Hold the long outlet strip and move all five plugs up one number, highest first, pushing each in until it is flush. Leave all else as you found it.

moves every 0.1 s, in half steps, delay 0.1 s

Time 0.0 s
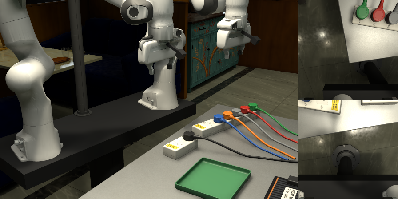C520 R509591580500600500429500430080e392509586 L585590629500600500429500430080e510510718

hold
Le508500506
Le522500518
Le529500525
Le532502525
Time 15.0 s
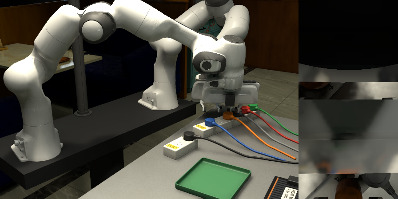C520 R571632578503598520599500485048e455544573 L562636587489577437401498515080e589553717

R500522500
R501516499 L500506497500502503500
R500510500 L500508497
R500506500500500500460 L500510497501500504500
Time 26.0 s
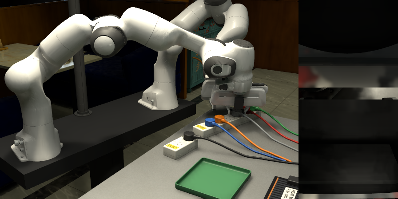C520 R581637585503598520599500485036e463556576 L572636593489576436401499515080e588551723

R500500500500500500490
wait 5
R501494499 L500516500
R504490499 L500518500503498509500
R504484499
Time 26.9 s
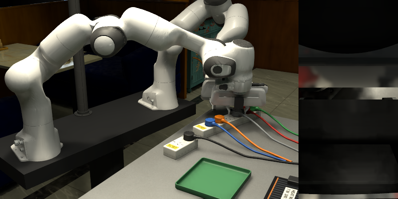C520 R581637585503598520599500485036e463556576 L572636593489576436401499515080e588551722

R504480499 L500520500
R504476499 L500520500503500509500
R504472499
R501470499
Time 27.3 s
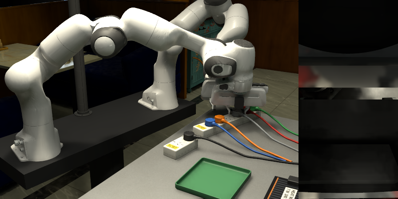C520 R581636585502598521599501485036e463557576 L572636593489576436401498515079e588551723

R497470500
R497470500
R497486500
hold
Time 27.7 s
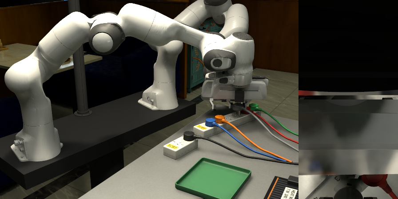C520 R581629585505598520599499485036e462554576 L572636593489576436401498515080e588552722

R499502499
hold
R500502500
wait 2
R500504500
hold
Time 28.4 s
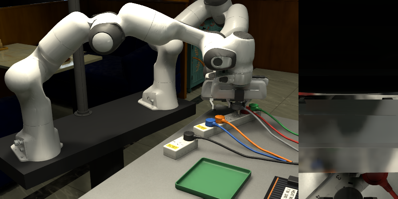C520 R581629585503598521599500485036e462554576 L572636593489576436401498515080e588552722

R501504499
hold
hold
hold
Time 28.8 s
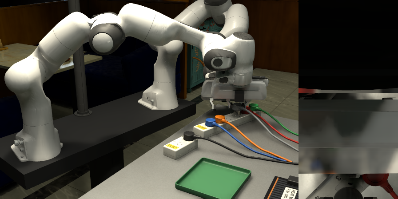C520 R581630585503598521599500485036e462554576 L572636593489576436401498515080e588552722

R490496484 L500518500504500507500
R475494468e482468495 L500514500
R460494464 L499512499503500506500
R452502476 L500508500501500504500
R466506485 L500506500503500503500
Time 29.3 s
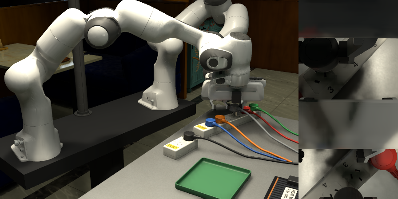C520 R576629580504598521599500485036e458548574 L572636593489576436401499515080e588551722

R487506495
hold
L501506499500498503500
hold
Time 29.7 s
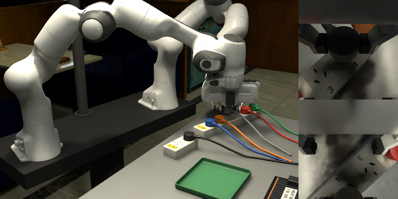C520 R571630578503598521599500485036e455544574 L572636593489577437401499515080e588551722

R499500499
hold
hold
R501504499
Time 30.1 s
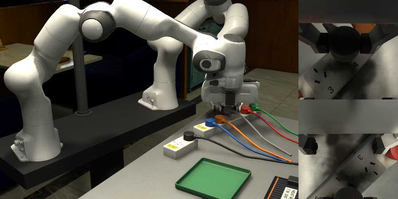C520 R571630578503598521599500485036e455544573 L572636593490577436401499515079e588551722

R502508496
R502508496
R501504499
R501504504
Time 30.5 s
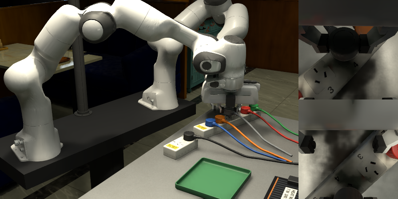C520 R572632577503598521599500485036e456545573 L572636593490577436401499515079e588551722

R500504506
R498508504
R497508497
R499516499
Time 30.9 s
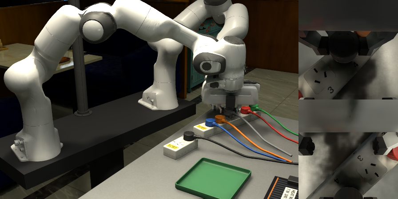C520 R572632578503598520599500485036e456545573 L572636593490577436401499515080e588551722

R500524497
R499530499
R499532499
R497532500
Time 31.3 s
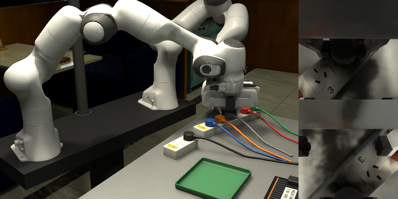C520 R572635578504598521599499485036e457546573 L572636593490577436401499515080e588551722

R496536498
R496536498
R496538498
R496534498
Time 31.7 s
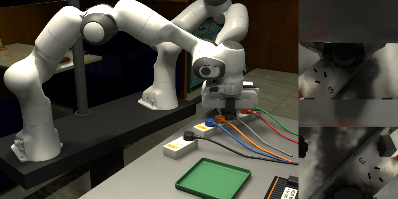C520 R572637578504598520599499485036e457546573 L572636593490576436401499515080e588551722

R494536500
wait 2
R497524500
R499512499 L500504500
R499506499 L500502500501500501500
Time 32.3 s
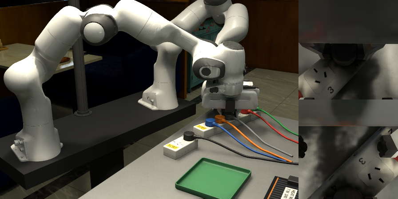C520 R572637578504598520599499485036e457546573 L572636593490577436401499515080e588551722

R499502499501500501512 L500500500501500499500
R499500499 L500498500
L500498500
hold
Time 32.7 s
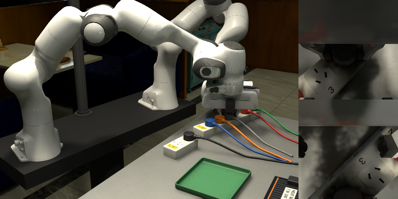C520 R572637578503598521599500485036e457546573 L572636593490577437401499515080e587550722

hold
hold
R501498501
R501492501 L500494500
R501482501 L500486500
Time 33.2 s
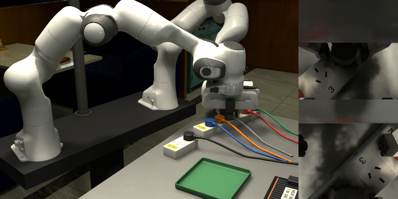C520 R572637578503598521599500485048e457546573 L572636593490577437401499515080e587551722

R500472500 L500476500
R499468499499502499532 L501470501500502500468
R492474500500508497500 L510474504501508499500
R486482502503516497500 L518482508503516494500
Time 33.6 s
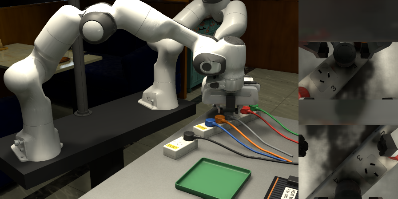C520 R571631578504598521599499484048e454543573 L573631593489577437401499516080e586549726

R486488508506528494500 L524490508506528492500
R488490517507540490500 L525492503509540489500
R491490528506552486500 L524494502510550485500
R492494535506560486500 L523496501512560483500
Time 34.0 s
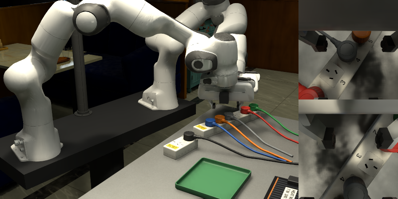C520 R569628580513597522593496464080e450537574 L577628594481581444407504536048e588556732

R498496541505566485500 L526498498515566481500
R503498541503570483500 L526500495516570479500
R506500544502570482500 L521500493515570478500
R510502546503568480500 L523502495513568479500e510504446
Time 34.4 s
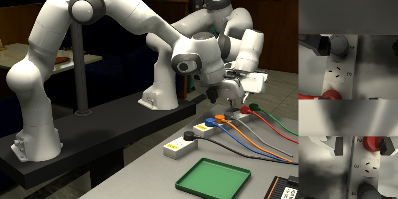C520 R568627588534593514563488423080e445531582 L582628594470589465437509577048e592563728

R516506546506564478500 L523504495515566481500e508500442
R522508543508560476500 L521504493515562481500
R527508540512554475500 L517504492513556482500
R533510538518546475500 L516502493510546485500
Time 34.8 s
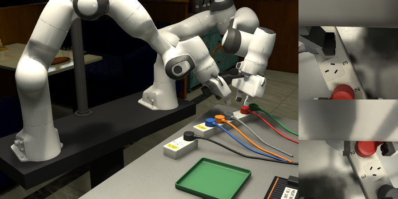C520 R572628598554584495509489401080e446535602 L588629592473596493491505599048e594562713

R540514525516534479500 L511504495507532487500
R543518517513520485500 L507502496504520490500
R539524507506510492500 L503500497503510494500
R531532492
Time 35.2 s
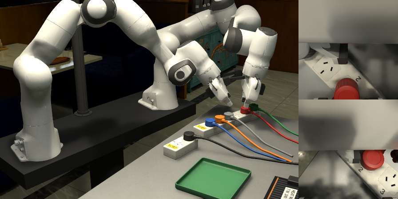C520 R580631604563577491485502401080e452544609 L590629591479598503514500599048e593561708

R518524496499498499500 L501500501500500500500
R506510497
R500500500
hold
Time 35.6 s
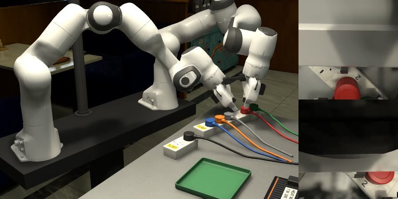C520 R583635603564577491484501401080e454547608 L590629591480598504515499599048e593561708

hold
hold
hold
R500498500
hold
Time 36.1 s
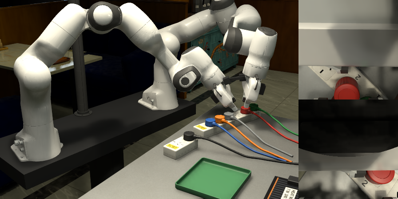C520 R583635603564577491485501401080e454546608 L590629591480598503515500599048e593561708

hold
hold
R506504497 L500510497
R510508496 L499518496
R510510496 L500524497
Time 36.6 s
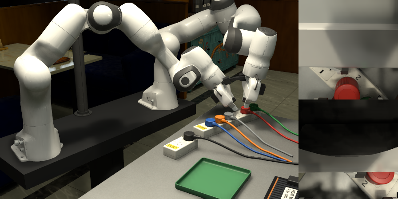C520 R584635602564577491485501401080e455547608 L590631591480598503515500599048e593561708

R504508499 L500526500
R501508499 L500522500
R500508497503500500500 L500516500
R499512499 L500510500
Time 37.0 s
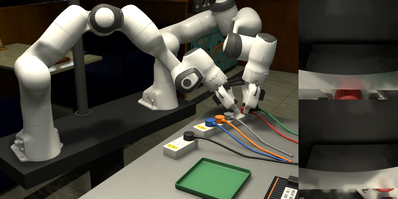C520 R585636602564576491485501401080e456548607 L590636591480598504515500599048e594563707

R499516499504500499500 L500506500499500501460
R499520499 L500502500499500501460
R497524497504500502500 L503500500500500500460
R497526497
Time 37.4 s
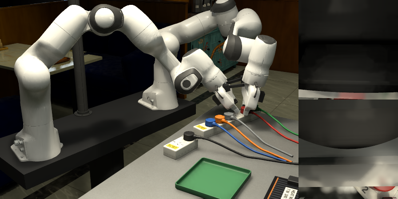C520 R585636602565576492485502401080e456548607 L590637591479598503515500599048e594564707

R497528497506500503500 L500500500500500500460
hold
hold
hold
hold
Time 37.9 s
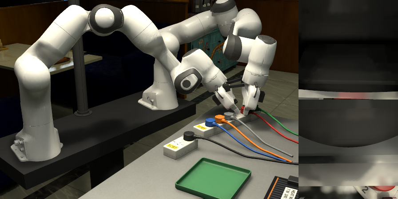C520 R585636602565576491485502401080e456549607 L590637591479598503515500599036e594564707

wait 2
R497530497 L501494499
R497534497508500503500 L502490496
R497536497 L502484496
R497538497508500503500 L502480496
L500476497
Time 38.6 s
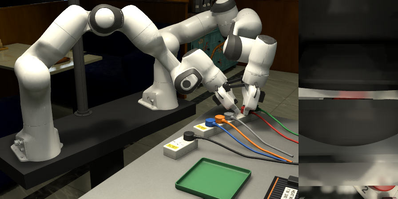C520 R585636602565575492484503401080e456549607 L590637591479598503515500599036e594564707

L500474497
L500474500
L500474500
L499478501
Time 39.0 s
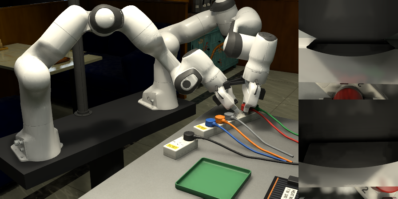C520 R585636602565575491484502401080e456549607 L590632591479598503515500599036e594562707

L499482501
L501490501
hold
hold
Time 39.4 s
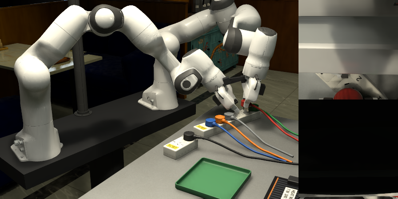C520 R585636602565575491484502401080e456549607 L590629591479598503515500599036e593561708

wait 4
L501502499
hold
hold
hold
R497520500504498504500
R499502501500498506500
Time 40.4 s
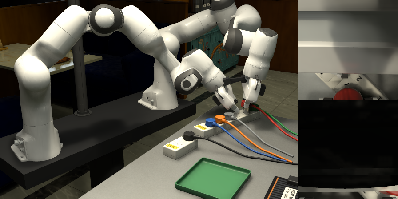C520 R585636602565575491484502401080e456549607 L590630591479598503515500599036e593561708

R498494504500500503500
R494488508
R484486512 L496498498
R474486511503500500500 L492498494
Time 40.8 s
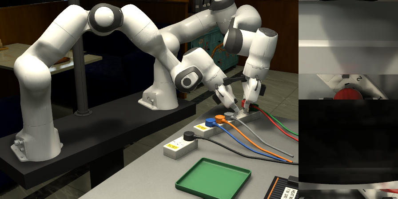C520 R584635603564576490485500401080e454547609 L590630591479598503515500599036e593561708

R452492488 L485498490
R433496462 L479500484
R422500447 L475500482
R428504450 L475500482e502506484
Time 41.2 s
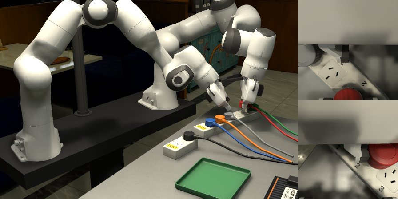C520 R575633600564576491485501401080e449540607 L587630588479598503515500599036e593561706

R453508459 L478500482
R482514467 L481502485
R501514477 L485502490
R508512482 L490504493
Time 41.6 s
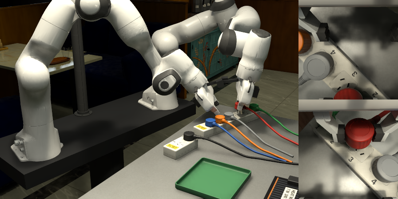C520 R564634591564576491485501401080e446534600 L582630585479598503515500599036e593561702

R506510492 L496504496
R502510496 L499504499
hold
hold
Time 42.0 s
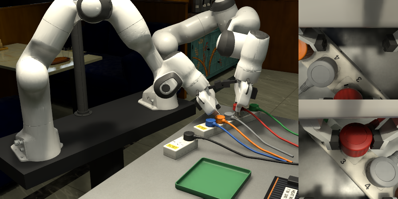C520 R565636588564576491485501401080e448535599 L580631584479598503515500599036e593562701

hold
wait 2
L499498499
hold
hold
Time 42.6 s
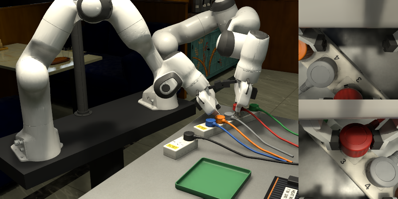C520 R565636588564576491485501401080e448536599 L580631584479598503515500599036e593562701

hold
L503502500
L504506499
L503506500
L500504500
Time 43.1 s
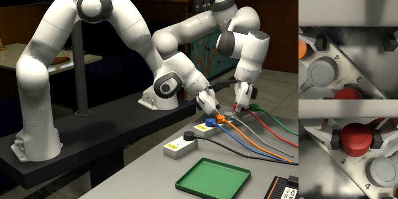C520 R565636588564576491485501401080e448536599 L581631584479598503515500599036e593562701

L497504500499502499500
L494504500
L499506501500500500500
L504508502
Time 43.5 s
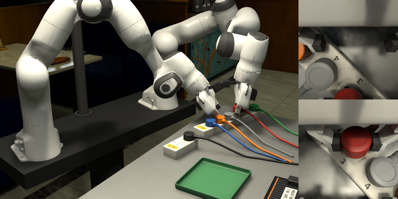C520 R565636588564576491485501401080e448536599 L580632584480598503516500599036e593562701

L503516500
R499506499 L503522500
L500524500
L501526501
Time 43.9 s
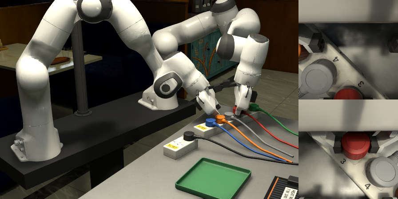C520 R565636588564576491485501401080e448536599 L580635584479598503515500599036e593563700

L501524501
L501526501
L500526503
L500526503
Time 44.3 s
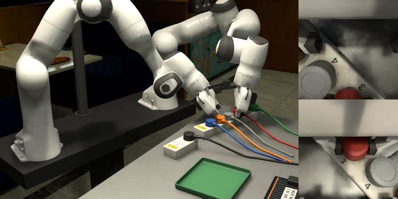C520 R565636588564576491485501401080e448536599 L580636584480598503516500599036e593564700

L500524503
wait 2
L501516501
L501508501
R500502500 L500504500
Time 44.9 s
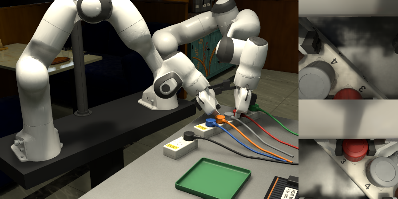C520 R565636588564576491485501401080e448536599 L580637584480598503516500599036e593564700

R500498500 L500500500500500500512
hold
hold
hold
hold
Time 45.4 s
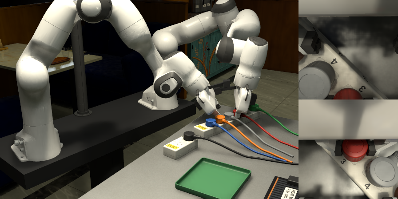C520 R565636588564577491485501401080e448535599 L580637584480598503516500599048e593564700

hold
L500498500
R498496504 L500490500
R496492510 L501482501
R492486518 L503474503
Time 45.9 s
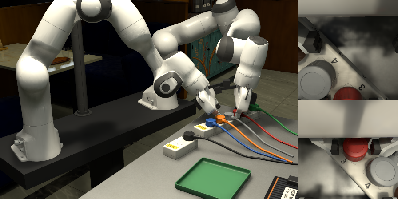C520 R565635590564577491485501401080e447535599 L580635584480598503516500599048e593563701

R497486525 L508470506
R525488537 L531474521
R555494547 L557484540
R578498558 L574494554e506504550
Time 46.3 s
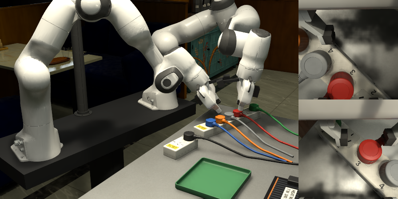C520 R570633597564577491485501401080e447537605 L587629588480598503516500599048e593560706

R588496566 L571498554
R586494564e532562542 L556502541
R572496553e528560532 L535504525
R550502530 L514502509
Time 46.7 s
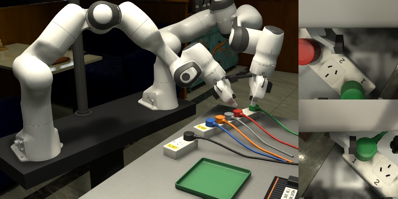C520 R588632610563577491485501401080e454550613 L599629597480598503516501599048e593562714

R531510504
R519512488 L499500499
R512510486
R507506490 L501500501
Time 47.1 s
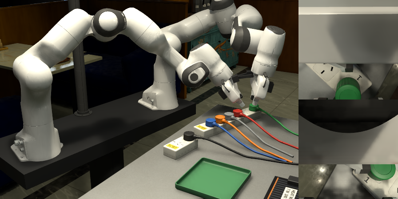C520 R593634610563577491485501401080e457555612 L600630598480598503516500599048e593561714

hold
hold
hold
R506504497 L499508499501498501500
R510508496 L497516497
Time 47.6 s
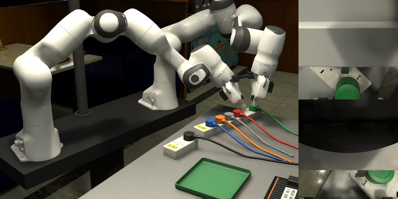C520 R593634609564577491485501401080e458555612 L600630598480598503516500599048e593561714

R509512495 L500522497
R504508499500498500500 L500524500
R501506499501498499500 L500522500
R502508496 L500516500
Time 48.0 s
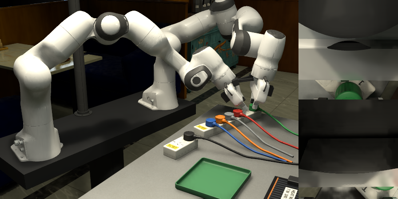C520 R595636609564577492486501401080e459557611 L600635598479598503515500599048e594563713

R500514497503500500500 L500510500
R499518496 L500506500500500500460
R499522496504500502500 L500502500500500500460
R499526496 L500502500500500500460
